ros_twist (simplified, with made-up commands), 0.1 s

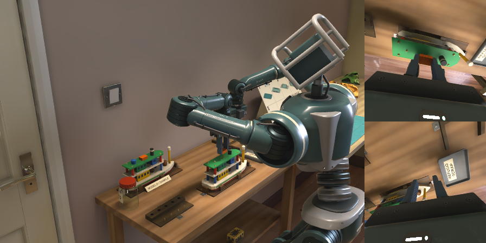R 442 -102 154, 6 0 -100, -17 -99 -1, 38. L 356 90 154, -2 0 -100, 0 -100 0, 31. Base. Camera -479 1213 817, 64 -68 -36, -73 -68 -2

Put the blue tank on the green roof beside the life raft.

right_twist: {linear: {x: 0.122, y: -0.206, z: -0.056}, angular: {x: 0.01, y: -0.09, z: -0.23}}
right_gripper: {position: 0.038}
left_twist: {linear: {x: 0.003, y: 0.001, z: -0.005}, angular: {x: 0.00, y: 0.00, z: 0.00}}
left_gripper: {position: 0.000}
cmd_vel: {linear: {x: 0.000, y: 0.000}, angular: {z: 0.00}}
